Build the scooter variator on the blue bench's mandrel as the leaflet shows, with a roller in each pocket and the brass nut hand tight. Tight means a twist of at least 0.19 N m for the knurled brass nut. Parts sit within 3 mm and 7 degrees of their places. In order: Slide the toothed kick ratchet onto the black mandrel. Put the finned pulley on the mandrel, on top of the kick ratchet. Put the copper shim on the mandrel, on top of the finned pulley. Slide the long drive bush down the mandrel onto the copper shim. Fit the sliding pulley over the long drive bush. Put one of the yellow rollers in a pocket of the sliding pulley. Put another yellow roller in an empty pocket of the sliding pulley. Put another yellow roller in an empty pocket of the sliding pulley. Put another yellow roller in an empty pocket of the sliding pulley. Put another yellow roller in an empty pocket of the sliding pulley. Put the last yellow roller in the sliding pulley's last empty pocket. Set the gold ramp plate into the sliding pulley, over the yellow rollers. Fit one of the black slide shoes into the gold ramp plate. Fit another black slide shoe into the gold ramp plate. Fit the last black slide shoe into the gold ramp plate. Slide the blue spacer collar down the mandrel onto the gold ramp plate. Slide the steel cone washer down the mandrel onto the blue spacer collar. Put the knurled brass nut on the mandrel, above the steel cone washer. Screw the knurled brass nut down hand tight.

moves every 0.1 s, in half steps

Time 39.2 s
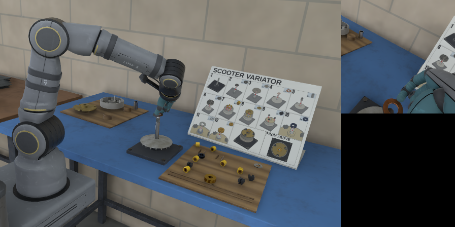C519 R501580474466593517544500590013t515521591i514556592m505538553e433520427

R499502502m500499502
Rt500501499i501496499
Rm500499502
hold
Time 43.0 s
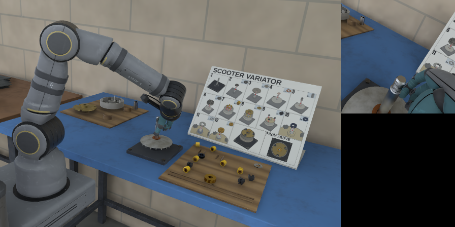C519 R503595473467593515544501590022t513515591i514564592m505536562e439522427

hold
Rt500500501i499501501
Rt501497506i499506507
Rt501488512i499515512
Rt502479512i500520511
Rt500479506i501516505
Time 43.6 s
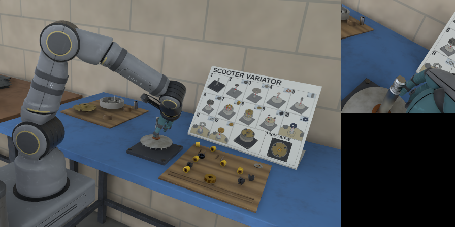C519 R503595473467593515544501590035t514508600i512575602m505536562e439521427

Rt499486501i501509500
Rt498494499i500504499
Rt498497500i500503499
hold
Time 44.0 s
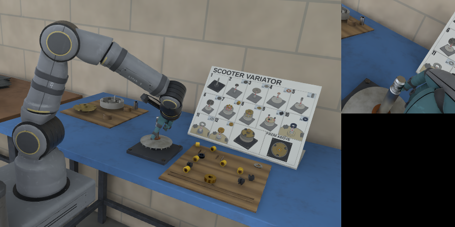C519 R503595473467593515544501590058t513491603i513587605m505536562e439521427

hold
hold
R509476497t500506501i500495501
R519448494t500512501i500489501
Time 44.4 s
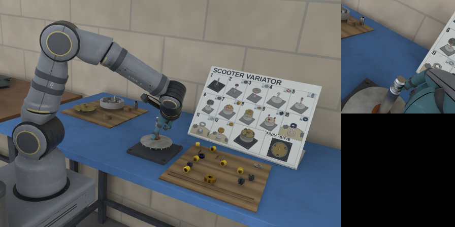C519 R503595473467593515544501590059t512490603i513588604m505536562e439521427

R531412489t500513501i500489501
R537390491i500488500
R527390520500504500500t501506499i500487500
R511408556500506500500t500504498i500488500
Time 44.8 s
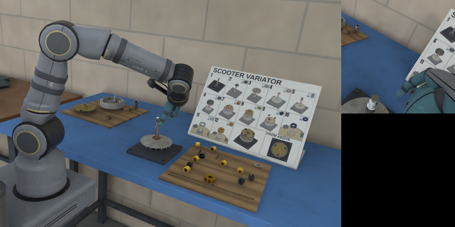C519 R508581472467593515544501590037t513504605i513572605m505536562e439521427

R487442597500508500500t500508499i500495500
R468476622500510500500t500511500i500495500
R457500635502512501500t500502500
R452512640502512501500t500504500i500491499m500500499
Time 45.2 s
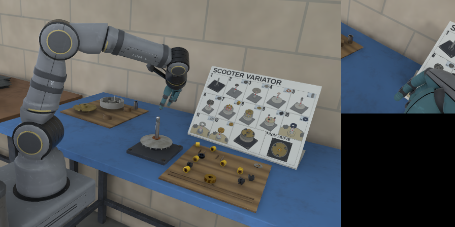C519 R505574487468593517549501587025t513513604i513564605m505536562e437521429

R451518642502512501500i500498500m500500501
R449522641502510501500t500504500
R449526641503510499500t500502500i500500501m500500501
R449528641503510499500t500505499i500495499m500500499e528510522
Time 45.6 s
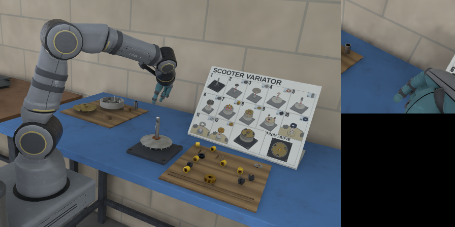C519 R497577508468593519553501585022t513515604i513561605m505536563e437521432

R451530642501510498500t500501500i500499500m500501500e537514529
R452532640501510498500t500501500i500502500
R452534640503512499500m500500501
R450538639503512499500
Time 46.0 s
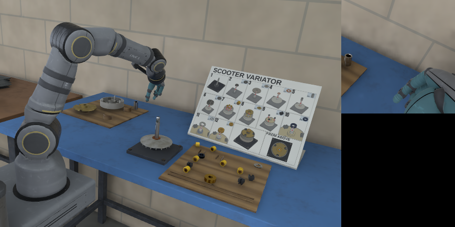C519 R490582529469593520558501582020t513516604i513561605m505537562e443524437

R450540637502514501500
R452542638502514501500
R452544638503514499500
R452546638503512499500
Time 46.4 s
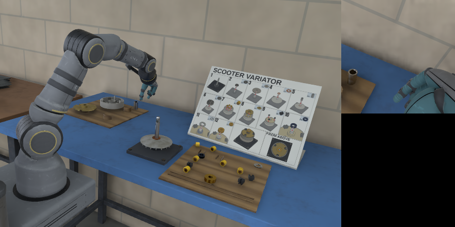C519 R483588550470593523563501578020t513516604i513562605m505537563e447529449

R451546635503512499500
R455546630503512499500
R461540611501510498500
R469534589501508498500
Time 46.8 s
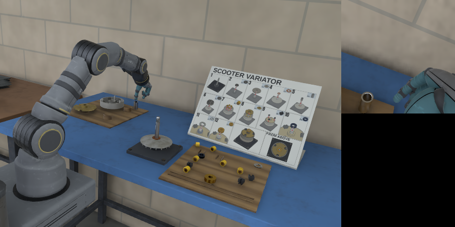C519 R476595569472593525567501574020t513516604i513562605m505537563e447537464

R479522556
hold
hold
R501500503
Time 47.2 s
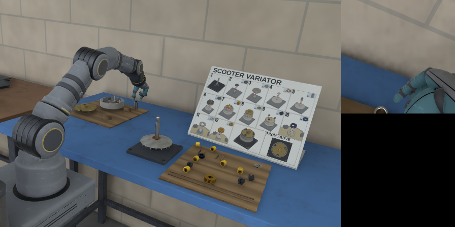C519 R473597577473593526569500572020t513516604i513562605m505537563e445542470

hold
hold
R499514504
R496528507
R491538510
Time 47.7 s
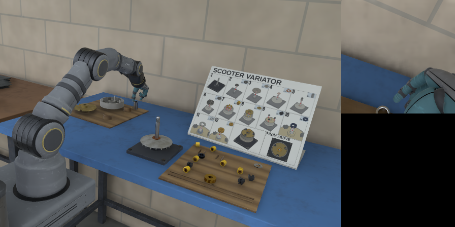C519 R473600577473593526569500572020t513516604i513562605m505537563e445543471

R491538510
R491526508
R497516503
hold
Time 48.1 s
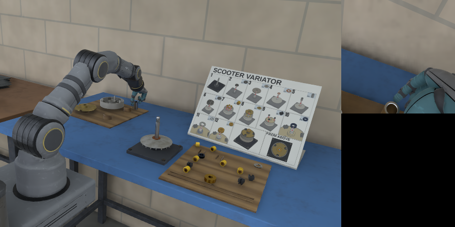C519 R472604579473593526569500572020t513516604i513562605m505537563e445544473

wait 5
R501498498
hold
hold
hold
Rt500503500i500497500
Rt500505500i500495500
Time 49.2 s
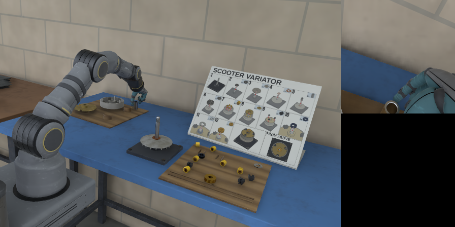C519 R472604578473593526569500572020t513517604i513561605m505537563e445544473

Ri500495500
Rt500504500i500495500
Rt500504500i500495500
Ri500495500
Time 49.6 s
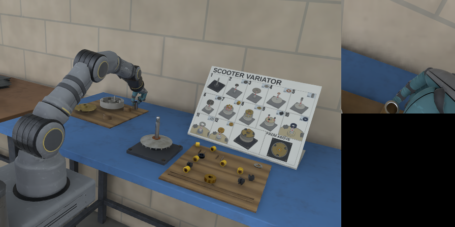C519 R472604578473593526569500572010t513523604i513554606m505536563e445544473

Rt499504500i500494500
Rt500501500i500497499
Rt500507498i501491497m500500498
Rt501514496i502486495m500500497
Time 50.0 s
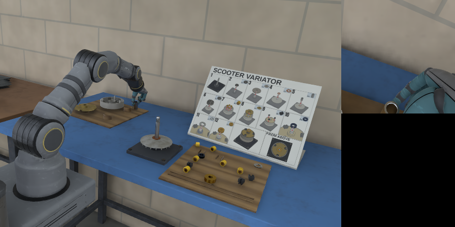C519 R472604578473593526569500572009t513523604i513552605m505537562e445544473

R501496496t502516495i503485495
R508482482t502517495i503485495m500500497
R517466461m500500497
R526454427i502484494
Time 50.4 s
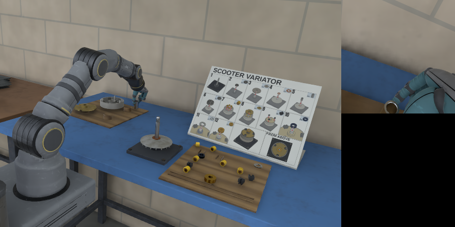C519 R473602577473593526569500572007t513524604i514552605m505537559e445542471

R533450395m500500497
R537452369
R538452359
R540454355m500500498
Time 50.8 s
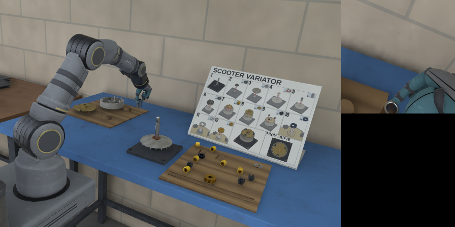C519 R478594557473593526569499572007t513524604i514552605m506537556e445532457

R540456353
R540456353
R540456353m500501498
R540456353
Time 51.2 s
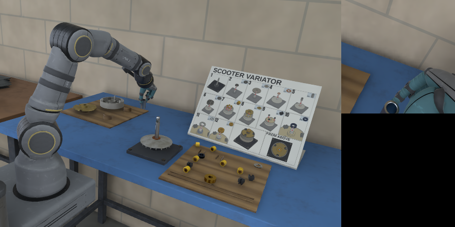C519 R484588535473593526569499572008t513524604i514552605m506537554e440524441

R540456355
R540456355
R540454355
R540454355
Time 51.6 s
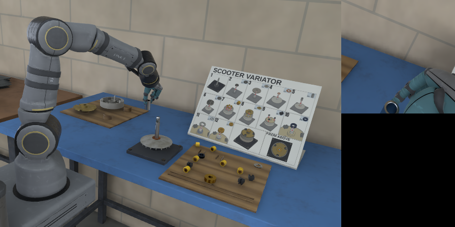C519 R490581514473593526569500572008t513524604i514552605m506538553e430520432

R540454355
R540454355
R542454354
R542454356
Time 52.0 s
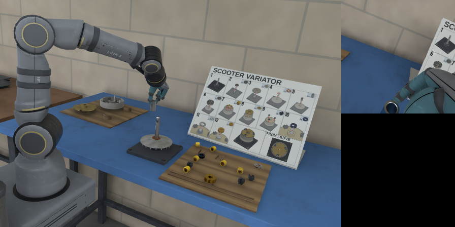C519 R495575495473593526569499572008t513524604i514552605m506538553e422519429

R540458361t503516495
R531476386
R524494415
R514504450
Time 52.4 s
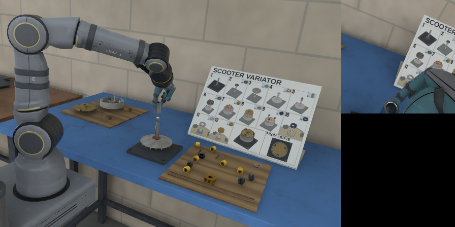C519 R500571476473593526569499572008t514524604i514552605m506538553e420519428

hold
hold
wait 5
R501502503
hold
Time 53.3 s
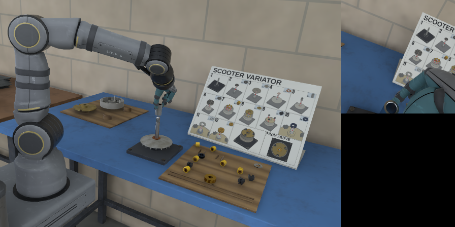C519 R501572473473593526569500572008t514524604i514552605m506538553e421519428

hold
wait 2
R501504503498500499500
R501510503499500497500
R501524503
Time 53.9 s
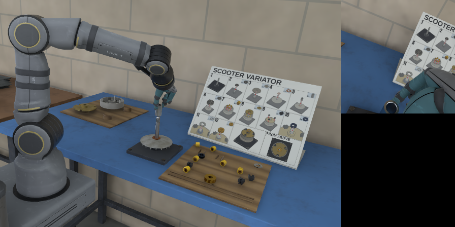C519 R501572473473593526569500572008t514524604i514552605m506538553e421519428

R502538501
R502552501
R502562501
R502572501
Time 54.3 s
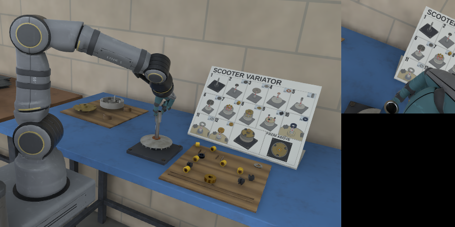C519 R501578473474593526569499572008t514524604i514552605m506538553e422519428

R502580501
R500574500
R500560500
R500536500
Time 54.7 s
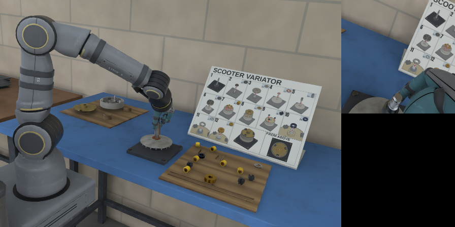C519 R501590473474593526569499572008t514524604i514552605m506538553e426519428

hold
hold
hold
hold
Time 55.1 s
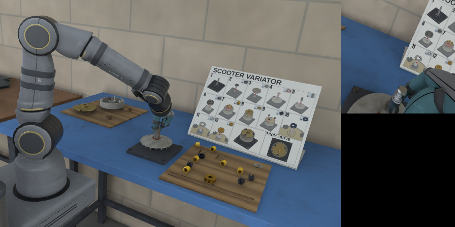C519 R501592473474593526569499572008t514524604i514552605m506538553e427519428

Rt502512496i501488496
Rt501504499i500496499
Rt500499500i500501500
Rt499499500i500501500
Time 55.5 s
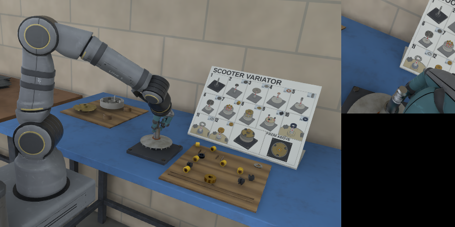C519 R501592473474593526569499572010t515523604i514553606m506538553e426519428

Rt499498500i500502500
Rt500498500i501502500
Rt500494500i501507500m500500501
Rt499490500i499512500m500499505
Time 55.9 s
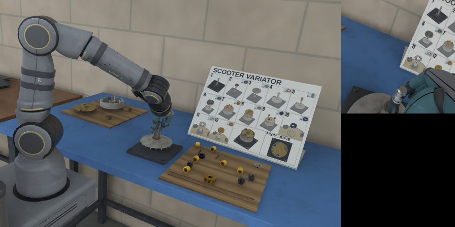C519 R501592473474593526569499572016t514519604i515558606m506538553e426519428

Rm500498506
Rm500499506
Rm500500505
hold
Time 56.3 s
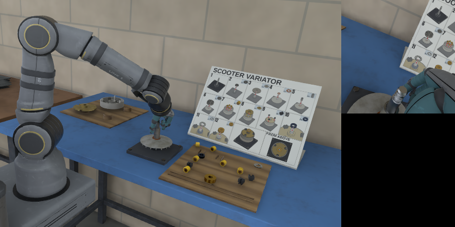C519 R501592473474593525569499572027t513512604i513566606m506536561e426519428

R502496501
R502474501
R501446503
R499408504m500500501
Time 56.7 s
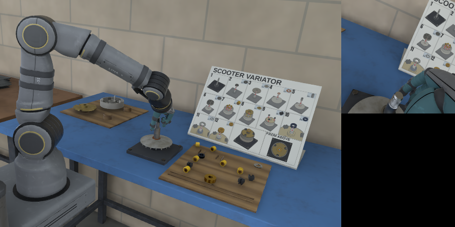C519 R501588473474593526569499572027t513512604i513566606m506537562e426519428

R497384509
R482388536500498500500
R465410566
R448452599500494500500
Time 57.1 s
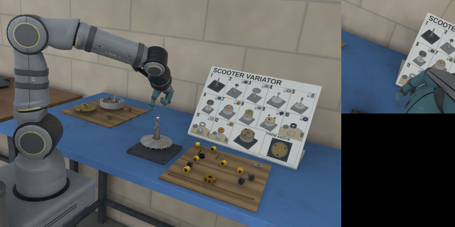C519 R498572479474593525568499573027t513512604i513566606m506536563e420519427

R438490616498494499500e475502511
R433518627500494500500
R429530630500494500500
R429534630500494500500
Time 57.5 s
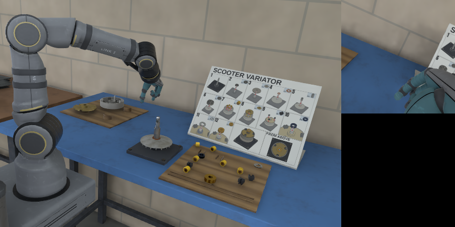C519 R490573495473593524566500575027t513512604i513566606m506536563e417520429

R429536630500492500500
R429536630
R429536632501492498500
R429534632
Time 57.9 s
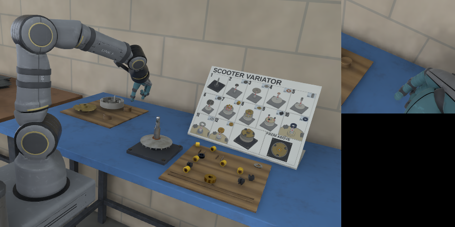C519 R478580517473594522563501577027t513512604i513566606m506536563e421519431

R429534632501492498500
R429534632
R429534632502492501500
R429534632
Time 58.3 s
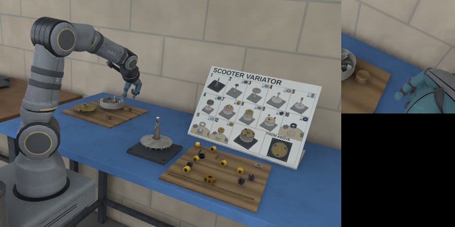C519 R467585536472594520560501580027t513512604i513566606m506536563e431521436

R429536632502492501500
R431536633
R431538633501494498500
R431538631501494498500
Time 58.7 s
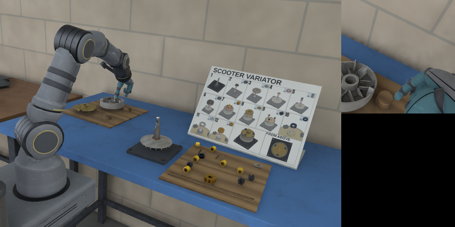C519 R457590556471594519558501582027t513512604i513566606m506536563e440526448

R433538627501494498500
R443532609501494498500
R456526587
R474518554
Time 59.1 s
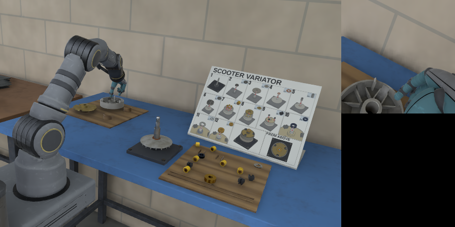C519 R448595572471594518555501584027t513512604i513566606m506536563e441534463

hold
R496504511
hold
hold
hold
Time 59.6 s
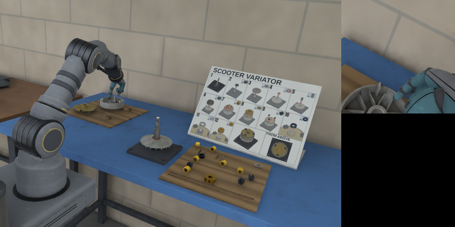C519 R447595575471594519555500584027t513512604i513566606m506536563e441536466

hold
hold
hold
R503498497
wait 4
R495514503
